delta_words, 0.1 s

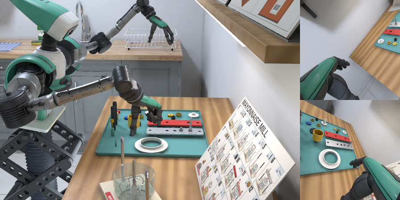R -16 484 1050, 3 100 1, 68 -3 73, 96, tips 15 -12 123, 24 106 124, 6 106 126, -10 40 66, -21 39 60. L 52 347 1833, 0 100 1, -92 -1 39, 96, tips 15 12 123, 21 -106 124, 4 -106 125, -13 -107 122, -28 -104 102. Base. Camera 640, 0 35 94, 100 0 0

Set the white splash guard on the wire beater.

R right 7 down 33 away 46 tipaway 0t500500500i500500500m500500500r500500499l501500500 L right 0
